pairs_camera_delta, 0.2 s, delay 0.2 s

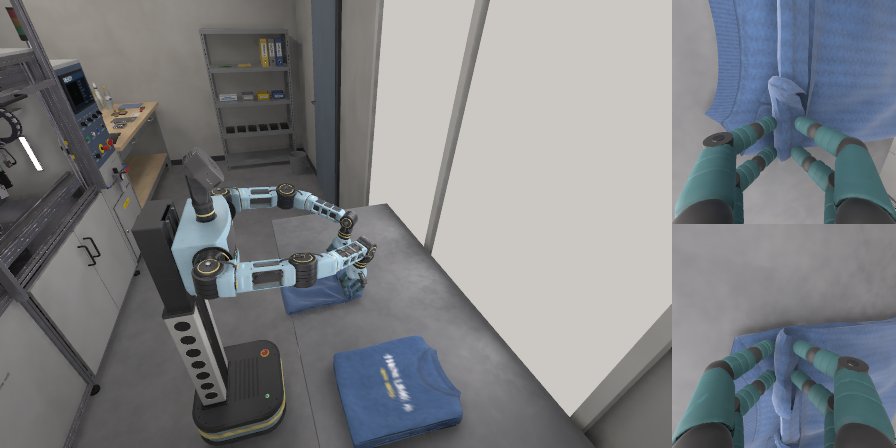R 57 275 1293, -26 84 47, -93 -7 -37, 18, tips 19 -17 131, 19 18 130, -19 16 131, -19 -16 130. L 1 168 1452, -25 84 48, -93 -7 -37, 18, tips 19 19 130, 19 -15 130, -19 -15 130, -19 16 130. Base. Camera 1810, 1 -83 -56

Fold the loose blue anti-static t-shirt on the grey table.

R: position x=+2 y=+3 z=+3 rotation rx=+0.0 ry=+0.1 rz=+0.2 grip=+22 thumb thumb_x=+0 thumb_y=-12 thumb_z=+0 index index_x=+0 index_y=+10 index_z=+1 middle middle_x=+0 middle_y=+12 middle_z=+0 ring ring_x=+0 ring_y=-12 ring_z=+1 | L: position x=+2 y=+3 z=+3 grip=+22 thumb thumb_x=+0 thumb_y=+10 thumb_z=+1 index index_x=+0 index_y=-13 index_z=+1 middle middle_x=+0 middle_y=-14 middle_z=+1 ring ring_x=+0 ring_y=+13 ring_z=+1 | base forward=+0 left=+0 turn_left=+0.0
